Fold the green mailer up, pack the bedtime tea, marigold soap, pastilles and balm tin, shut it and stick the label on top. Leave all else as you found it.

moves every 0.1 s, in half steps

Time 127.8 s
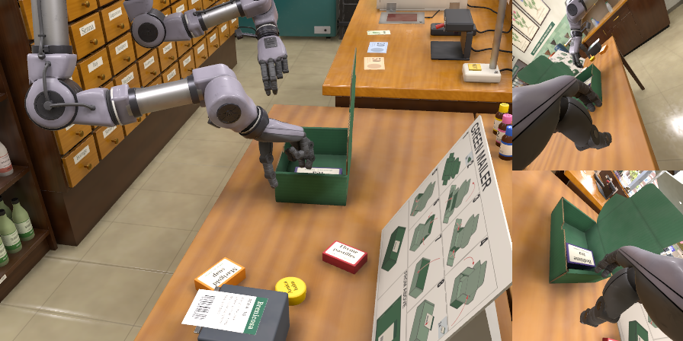C530 R506640492521597486579492560073t515503625i524590625m505591625r489540566l473538559e400591486 L500635605509598484496517598050t515486624i523421625m505421625r489460566l473462560e420594624

R447506420499562498500t501500500i500499500m500499500r500500501l500499500
R447506420499564498500t500499500i500501500r500500501
R447506420497564500500t500497499l500500501
R448508417498564501500
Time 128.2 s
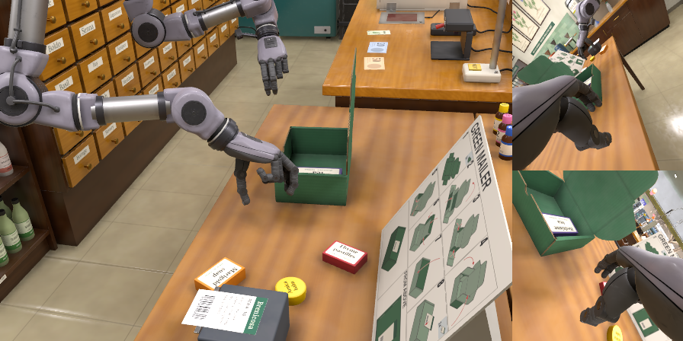C530 R496640476514597479597491523072t515503625i524590625m505590625r489540566l473537559e386586480 L500635605509598484496517598050t515486624i523421625m505421625r489460566l473462560e420594624

R448508417498562501500
R448506417497564500500
R449508416497564500500
R450508417498562501500t500501500
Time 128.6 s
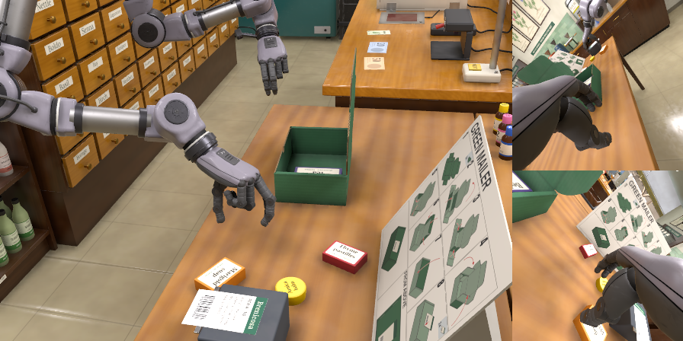C530 R483642456501597475595491470072t515503624i524590625m505590625r489540566l473538559e380581474 L500635605509598484496517599050t515486624i523421625m505421625r489460566l473462560e420594624

R450506417498560501500
R453506425498556501500i500499500
R464506442497544502500
R478504462497528502500
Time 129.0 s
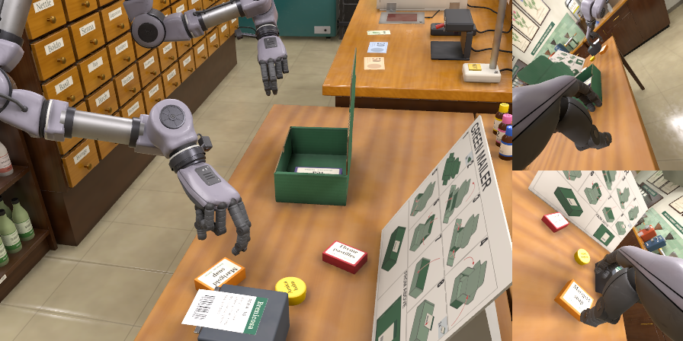C530 R474642442492597476578491439071t515504624i524590625m505590625r489540566l473538559e379577467 L500635605509598484496517599050t515486624i523421625m505421625r489460566l473462560e420594624

R489502481498514501500
hold
hold
hold
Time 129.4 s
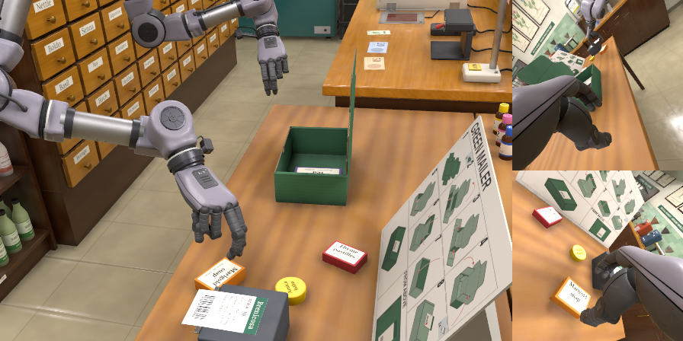C530 R473643440491597476576491436071t515504624i524590625m505590625r489540566l473538559e379576466 L500635605509598484496517599050t515486624i523421625m505421625r489460566l473462560e420594624

R499530498500502500500
R498558497t500502500i500498500m500498500
R498566501t500505500r500500499
R500560500t500509500i500496500m500496499r500500497l500500498
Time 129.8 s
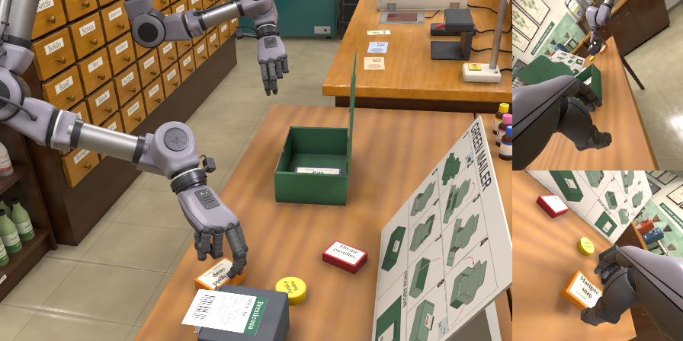C530 R473654440491597476576491435067t515506624i524588625m505589625r489540566l473538559e382581472 L500635605510598484496517599050t515486624i523421625m505421625r489460566l473462560e420594624

R499546498t500501500i500498500m500498500r500499500l500499500
R497532500i500499500r500500501l500500501
R498518501500500500500
Rt500499500
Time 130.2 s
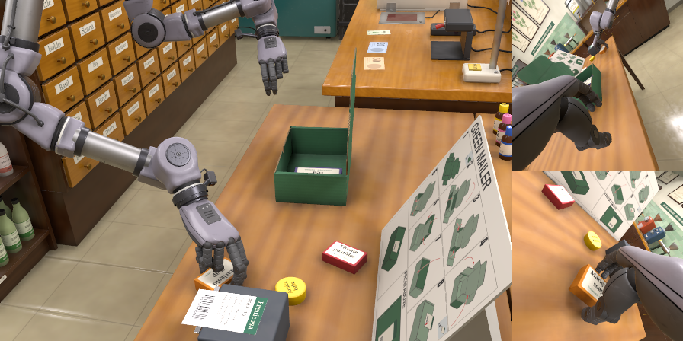C530 R473660440491597476576491435065t515507624i524586625m505587625r489540566l473538560e384584476 L500635605509598484496517599050t515486624i523421625m505421625r489460566l473462560e420594624

hold
Rt500502500i500498500m500498500
Rt500506500i499495500m500495500
Rt500509500i499491500m500492500
Rt500511500i499490500m500490500
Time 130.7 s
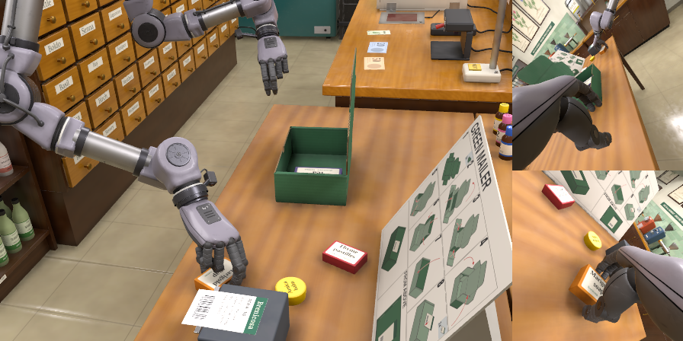C530 R473660440491597476576491435055t515512624i524582625m505582625r489540566l473538560e384584476 L501635605509598484496517599050t515486624i523421625m505421625r489460566l473462560e420594624

Rt500511500i499489500m500489500
Rt500499500i500499500m500495500
Rt500504499i500499499m500499499r500500499l500500499
Rt501510499i500498500m500499499r500500497l500500497
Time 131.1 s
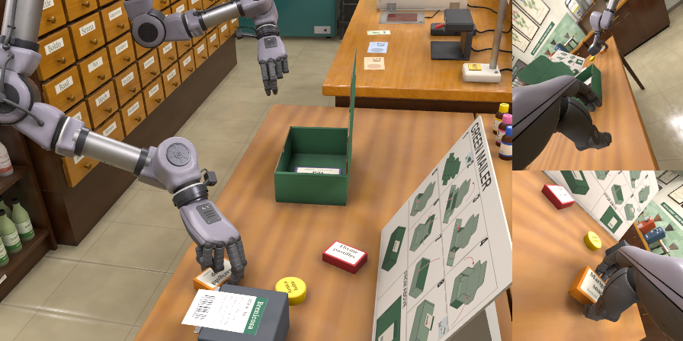C530 R473660440491597476576491435050t515513624i523578625m505577626r489540566l473538560e384584476 L501635605510598484496517599050t515486624i523421625m505421625r489460566l473462560e420594624

Rt501514498i500496499m500497498
Rt501512499r500500497
Rt501512499i499493499m500493499r500500497l500500498
Rm500493499l500500498
R502498499r500500497l500500498
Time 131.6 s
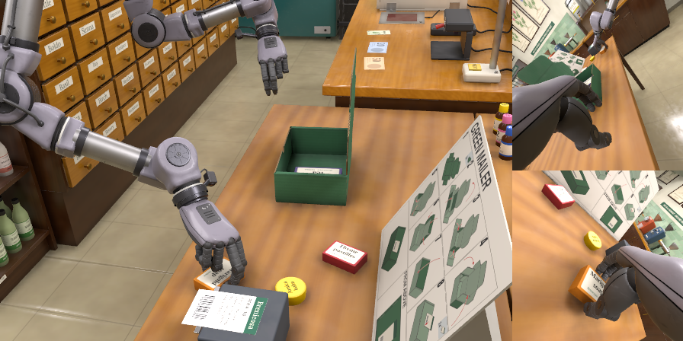C530 R473660440491597476576491435048t515515624i523578625m505578625r489540561l473538556e384584476 L501635605509598484496517599050t515486624i523421625m505421625r489460566l473462560e420594624

R500484500r500500497l500500498
R500464500
R502438499r500501497l500501498
R502424499
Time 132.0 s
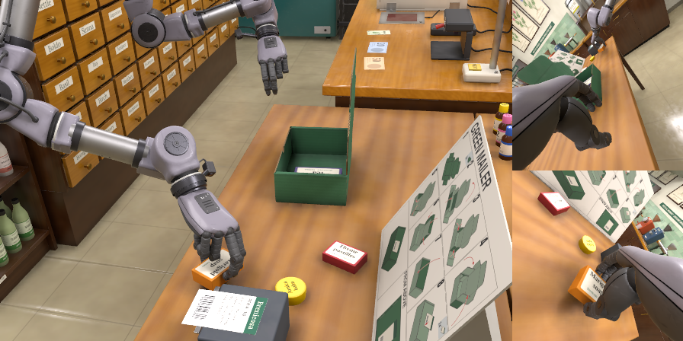C530 R473652440491597476576491435048t515515625i523577625m505578625r488541558l473538554e381581472 L500635605509598484496517599050t515486624i523421625m505421625r489460566l473462560e420594624

R500432500
R500450500r500501499l500501498
R500474500
hold
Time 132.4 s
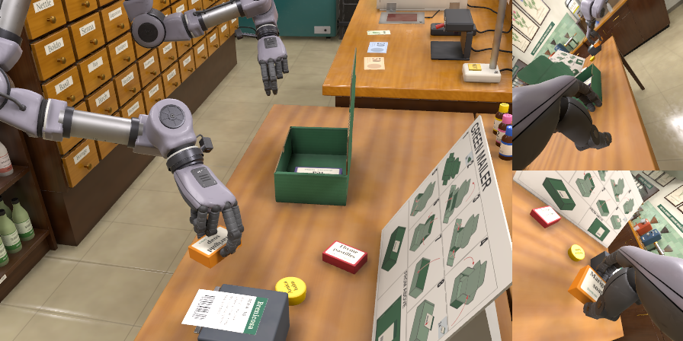C530 R473641440491597476576491435048t515515625i523577625m505578625r488542556l472539552e379575465 L501635605509598484496517599050t515486624i523421625m505421625r489460566l473462560e420594624

hold
hold
hold
R515498528500484500500
R533496560500464500500
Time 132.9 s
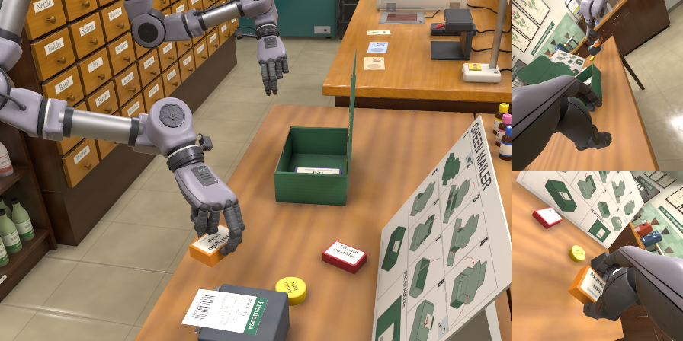C530 R474641442492597476579492439048t515515625i523577625m505578625r488542556l472539551e379576467 L500635604509598484496517598050t515486624i523421625m505421625r489460566l473462560e420594624

R545496586500450500500
R551494599500442500500
R555494601500438500500
R556492602502436499500
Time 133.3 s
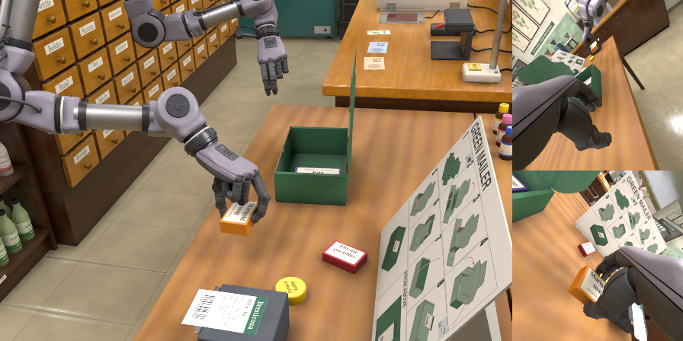C530 R485640462502596474597492476048t515515625i523577625m505578625r488542556l472539551e380584479 L500635605509598484496517599050t515486624i523421625m505421625r489460566l473462560e420594624

R558492604502436499500
R556492602502436499500
R558494604502436499500
R558494604501436502500
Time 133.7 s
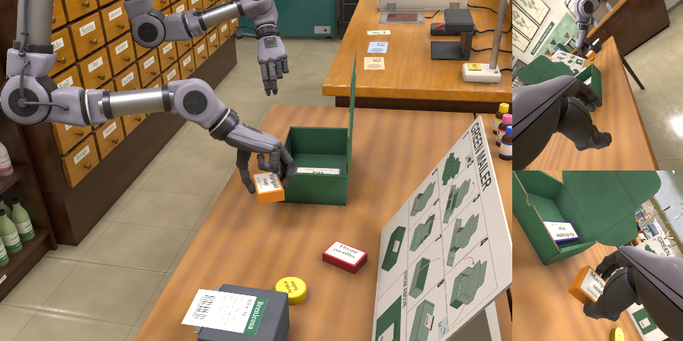C530 R498639485514596478597491524048t515515625i523577625m505578625r488542556l472539551e388591493 L500635605510598484496517599050t515486624i523421625m505421625r489460566l473462560e420594624

R556494605501436502500
R559492606503434500500
R556492602503436500500
R558492601503436500500
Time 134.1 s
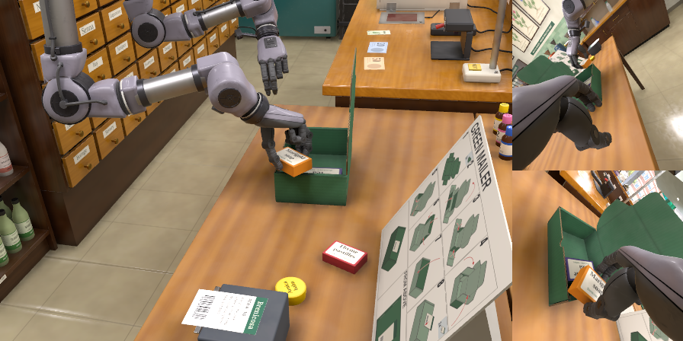C530 R510637508522597486575492566048t515515625i523577625m505578625r488542556l472539551e403595504 L500635605510598484496517599050t515486624i523421625m505421625r489460566l473462560e420594624

R559494606503434500500
R556494602501436502500
R555498596501440502500
R549508585503446500500
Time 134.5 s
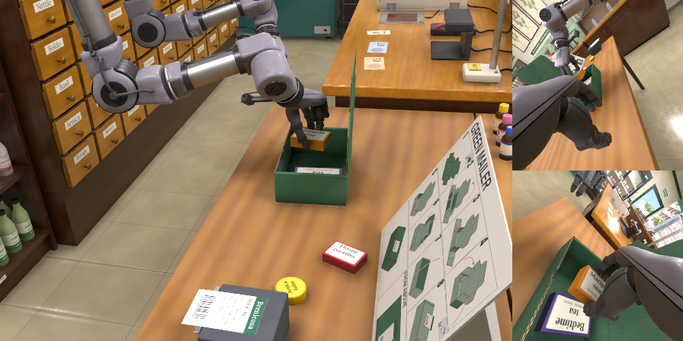C530 R523637531526597498536492593048t515515625i523577625m505578625r488542556l472539551e425594515 L501635605510598484496517599050t515486624i523421625m505421625r489460566l473462560e420594624

R534530561502462499500
R521552539500476500500
R507570517501488502500
R502574503
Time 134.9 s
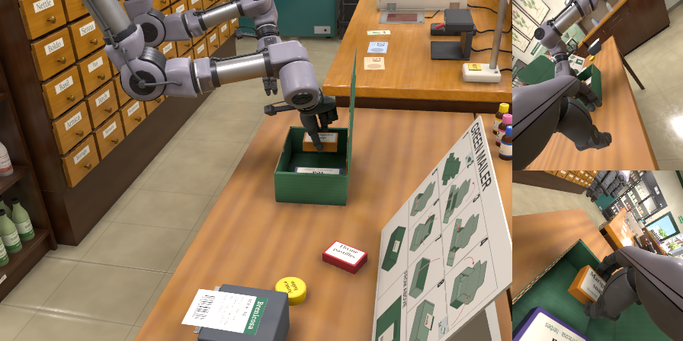C530 R528647541525597504516491598048t515515625i523577625m505578625r488542556l472539551e436591519 L501635605510598484496517599050t515486624i523421625m505421625r489460566l473462560e420594624

R500566497
R499550498
R500530500
R500516500t501510499i500495500m500496499r500501500l500501500
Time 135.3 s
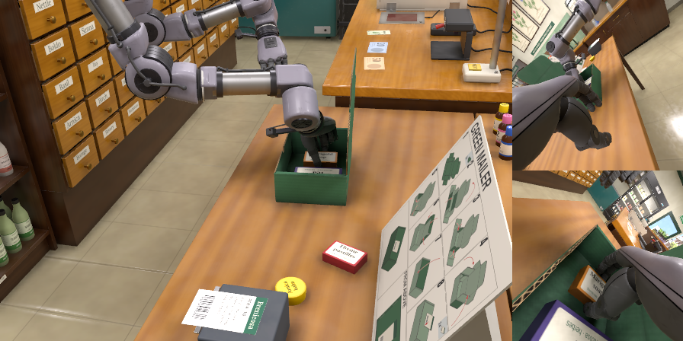C530 R528659541525597505516491598048t515515625i523577625m505578625r488542556l472539551e439590518 L500635605510598484496517599050t515486624i523421625m505421625r489460566l473462560e420594624

Rt500503500i500498500m500499500
Rt500499500i500501500m500501500r500499500l500499500
Rr500499500l500499500
Rt500499500i500501500m500501500
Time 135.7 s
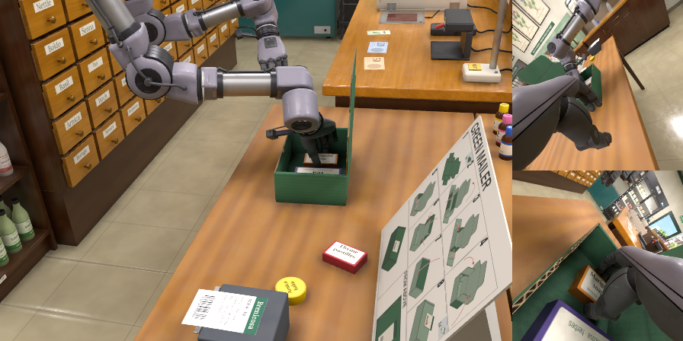C530 R528659541525597505516491598051t515513625i523579625m505579626r488542556l472539551e439590518 L501635605509598484496517599050t515486624i523421625m505421625r489460566l473462560e420594624

Rt500499500i500501500m500501500
Rt500497500i500503500m500503500
Rt500495500i501505500m500505500r500499503l500499502
Rr500499505l500499505
Rt500498500r500499505l500498505
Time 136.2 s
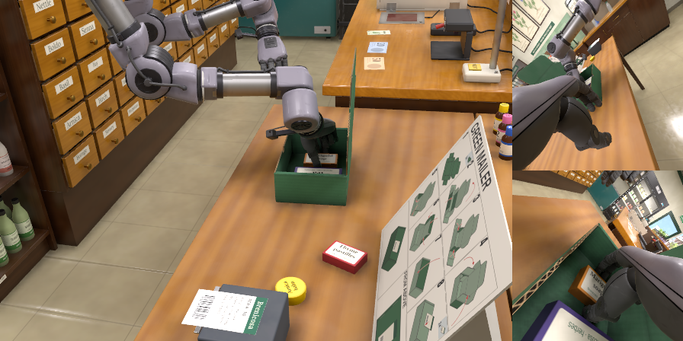C530 R528659541525597505516491598060t515509625i524584625m505584626r489541560l473538554e439590518 L501635605509598484496517599050t515486624i523421625m505421625r489460566l473462560e420594624

Rr500499506l500499505
Rr500499505l500500504
R500496500
R500480500r500500502
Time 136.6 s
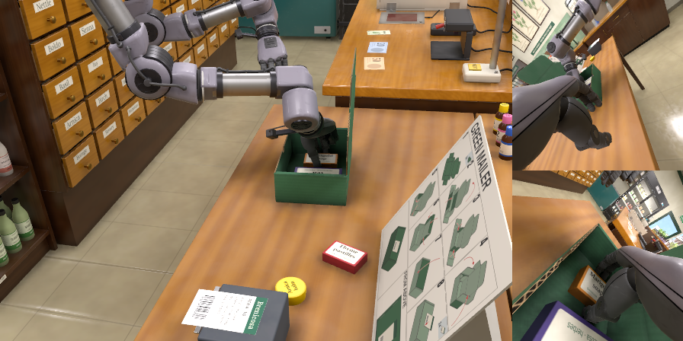C530 R528659541525597505516491598061t515509625i524584625m505585626r489540565l473538559e439590518 L501635605509598484496517599050t515486624i523421625m505421625r489460566l473462560e420594624

R500458500t500499500i500501500m500501500
R500436497
R499422491500502500500i500501500
R492428469500506500500
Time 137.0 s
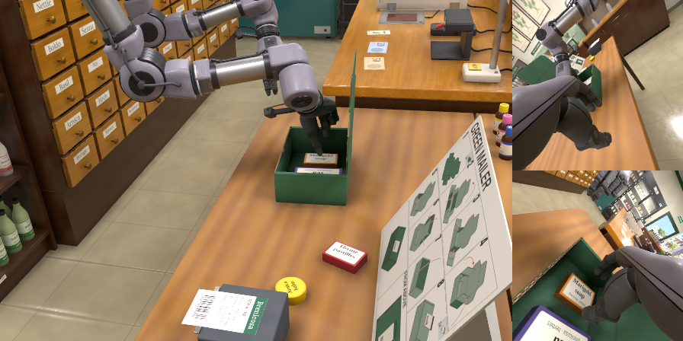C530 R528646540526597504517491598062t515508625i524585625m505585626r489540566l473538559e436591518 L501635605509598484496517599050t515486624i523421625m505421625r489460566l473462560e420594624

R487444441500508500500
R481470408500512500500
R476488384500518500500
R472498375501520502500
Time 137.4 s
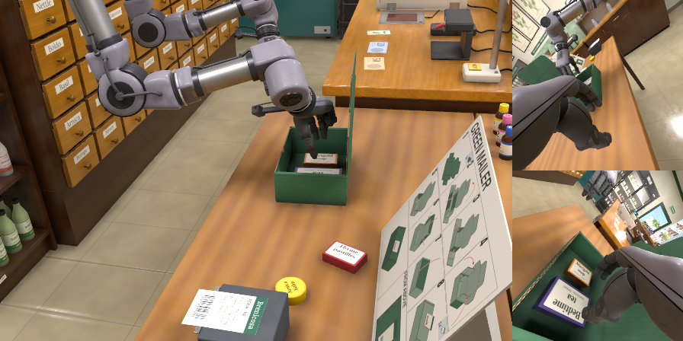C530 R523638518526597501528491596062t515508625i524585625m505585626r489540566l473538559e428593503 L501635605509598484496517598050t515486624i523421625m505421625r489460566l473462560e420594624

R471500371501518502500
R473500374500518500500
R473502374500520500500
R474502375500520500500
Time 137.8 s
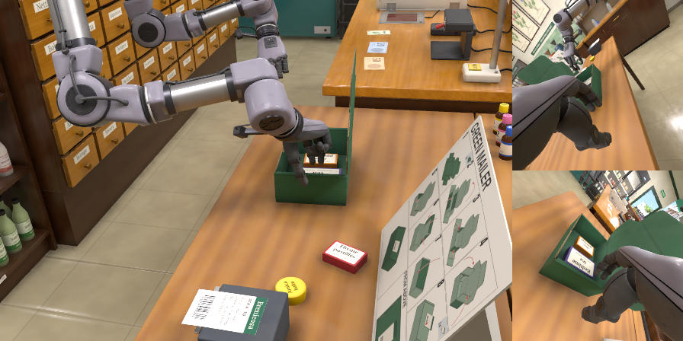C530 R518638490525597498542491591062t515508625i524585625m505585626r489540566l473538559e419587477 L500635605509598484496517598050t515486624i523421625m505421625r489460566l473462560e420594624

R481502378500518500500t500499500i500501500m500501500
R502508380500518500500
R525514388499518498500t500498500i500502500m500502500
R550516402499518498500
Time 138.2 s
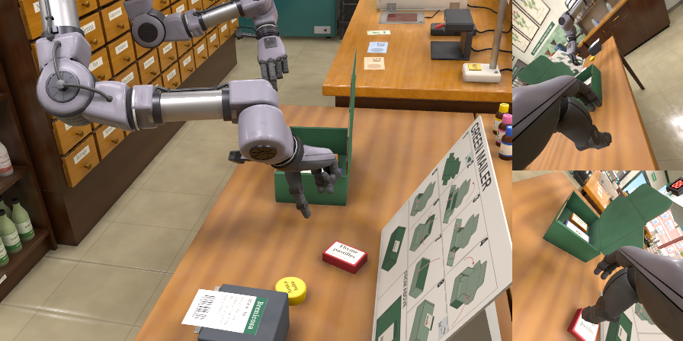C530 R520640464525597494554491584065t515507625i524587626m505587626r489540566l473538559e418578461 L500635605510598484496517599050t515486624i523421625m505421625r489460566l473462560e420594624

R563518413498518501500
R553516437498514501500
R535512463500508500500
R516508484
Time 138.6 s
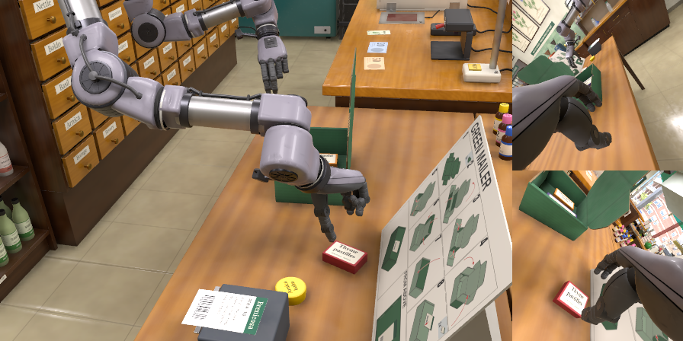C530 R530643452524597493561491579066t515506625i524587625m505587625r489540566l473538559e433575462 L500635605510598484496517599050t515486624i523421625m505421625r489460566l473462560e420594624

R506502495
R500500500497500500500
hold
hold
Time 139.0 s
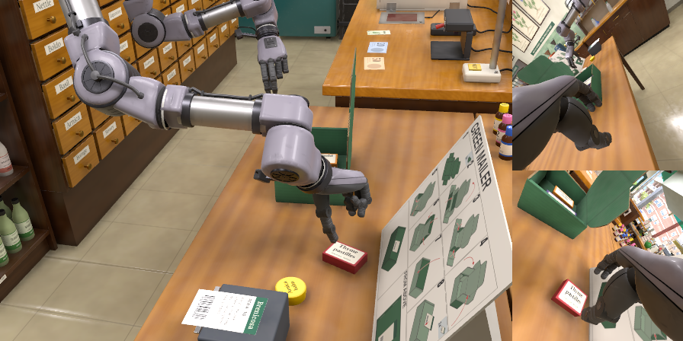C530 R530643452524597492561491579066t515506625i524587625m505587625r489540566l473538559e434575463 L500635605509598484496517599050t515486624i523421625m505421625r489460566l473462560e420594624

R499530498
R498558497500498500500t500501500i500499500m500499500
R499566498t500503500i500498500m500498500
R499560496t500501500i500499500
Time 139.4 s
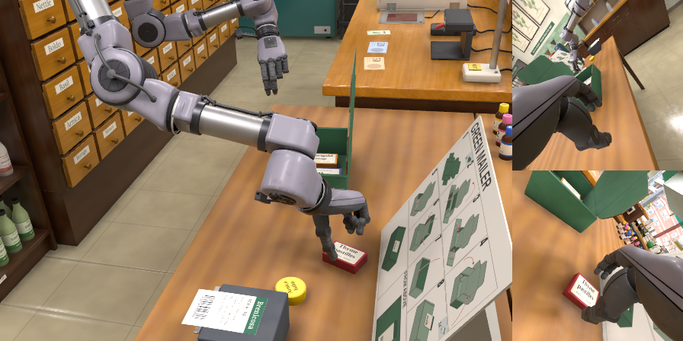C530 R530654451525597492560491579063t515508625i524586625m505586626r489540566l473538559e440576466 L501635605510598484496517599050t515486624i523421625m505421625r489460566l473462560e420594624

R499548498t500501500
R500534500t500505500i500497500m500497500r500500499l500500499
R500518500t500499500i500499500m500499500r500500501l500499500
Rt500504500i500497500m500497500r500500499
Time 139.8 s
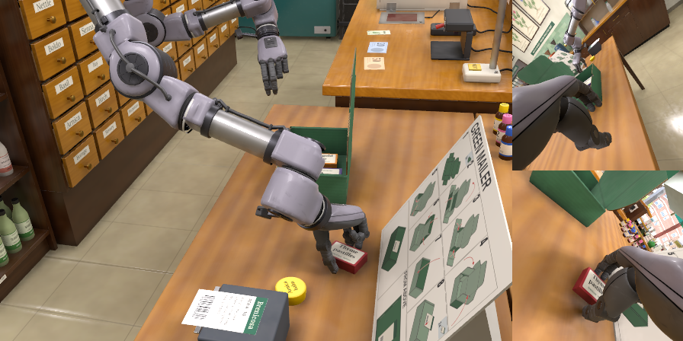C530 R530661451525597492560491579059t515510625i524584625m505584626r489540566l473537559e447574470 L501635605510598484496517599050t515486624i523421625m505421625r489460566l473462560e420594624

Rt500499500i500501500m500501500r500500501l500500501
Rt500501500i500499500m500498500
Rt500503500i500496500m500495500
Rt500507500i499492500m500491500
Rt500510500i499489500m500489500
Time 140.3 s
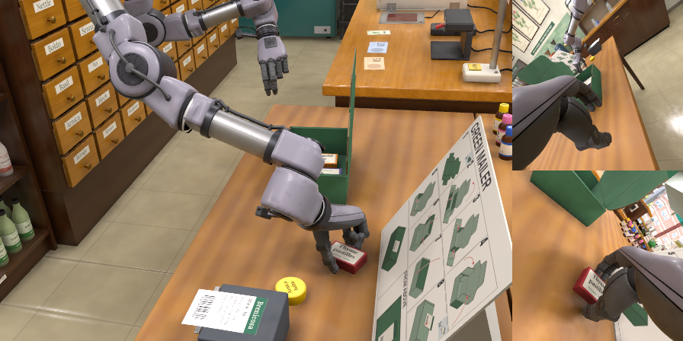C530 R530661451525597492560491579052t515513625i524580626m505579626r489540566l473538560e447574470 L501635605509598484496517599050t515486624i523421625m505421625r489460566l473462560e420594624

Rt500511500i499489500m500489500
Rt500499500i500495500m500499500
Rt501504499i500500499m500499498r500500499l500500499
Rt501510498i500499499m500497498r500500497l500500497
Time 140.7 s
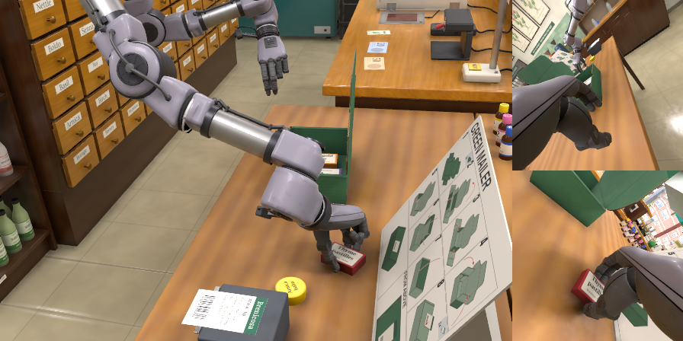C530 R530661451525597492560491579045t514514625i523575626m505575626r489540566l473538560e447574470 L501635605510598484496517599050t515486624i523421625m505421625r489460566l473462560e420594624

R500500500t502514498i500497499m500495498
Rt501512499r500500497
Rt501512498i499493499m500493498r500500497l500500498
Rr500500497l500500498
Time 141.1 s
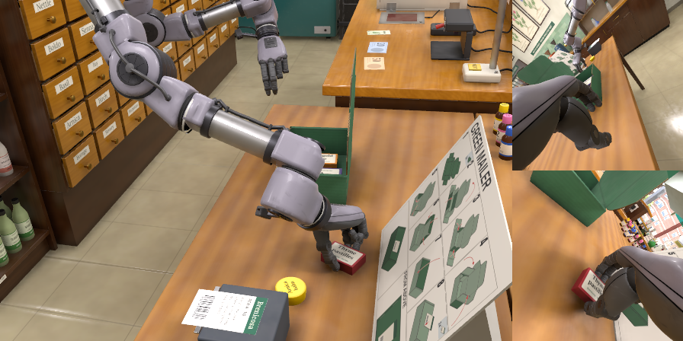C530 R530661451525597492560491579043t515517624i523576625m505575625r489540562l473538556e447574470 L501635605509598484496517599050t515486624i523421625m505421625r489460566l473462560e420594624

R500496500r500500497l500500498
R500482500m500493499r500500497l500500498
R499464498
R499440498m500494499r500501497l500501498
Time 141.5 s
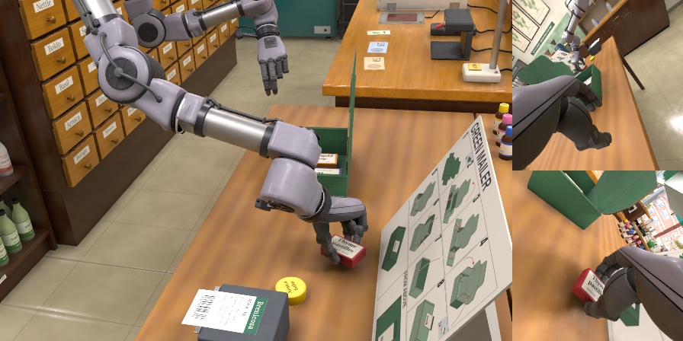C530 R530655451524597492560492579043t515516624i523575625m505574625r489540559l473538554e442575468 L500635605509598484496517599050t515486624i523421625m505421625r489460566l473462560e420594624

R500426500
R501432502
R501452502r500501499l500501498
R501476502
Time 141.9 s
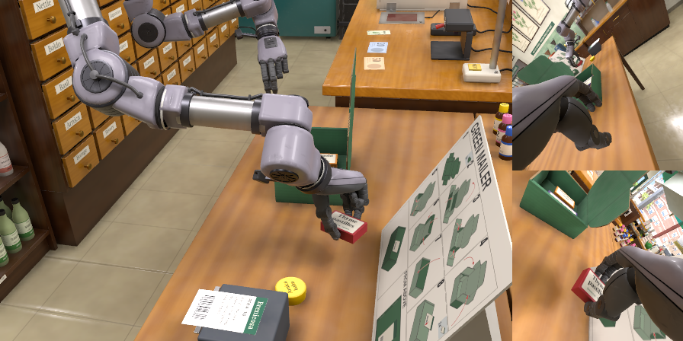C530 R530642451525597491560492579043t515516624i523575625m505574625r488541556l473539552e434575462 L500635605509598484496517599050t515486624i523421625m505421625r489460566l473462560e420594624

R500492500
R500500500500498500500r500502499l500501499
hold
hold
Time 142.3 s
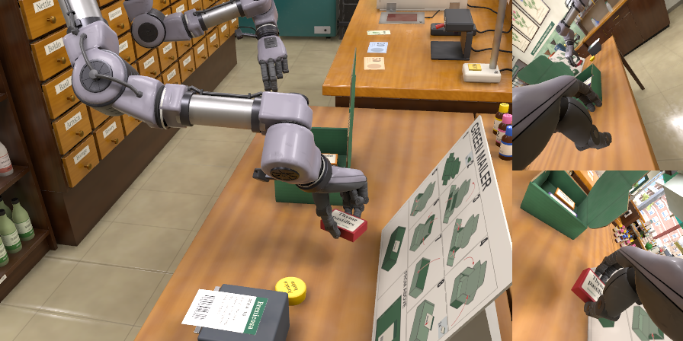C530 R530642451524597492560492580043t515516624i523575625m505574625r488543555l472540551e434575462 L501635605509598484496517599050t515486624i523421625m505421625r489460566l473462560e420594624

R479492525500494500500
R457482553500488500500
R440480578500482500500
R439476593503478500500
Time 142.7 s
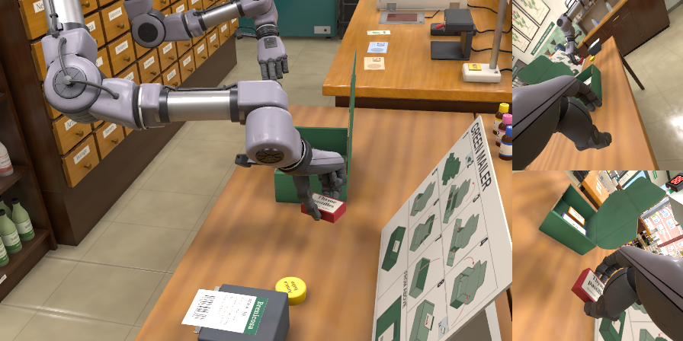C530 R520638464525597494551492585043t515516624i523575625m505574625r488543555l472540550e422576459 L500635605509598484496517599050t515486624i523421625m505421625r489460566l473462560e420594624

R459480604503478500500
R482486612500476500500
R506494619500476500500
R524496623503476500500
